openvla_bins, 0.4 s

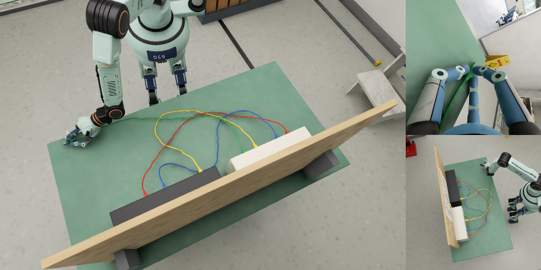R -557 20 1067, -82 52 24, -56 -82 -13, 11, tips 0 -17 147, 7 4 147, -14 9 147. Base. Camera 1018, 4 -42 -91

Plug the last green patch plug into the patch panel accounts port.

128 127 125 128 128 128 0 128 132 127 127 127 126 132 126 126 128 128 128
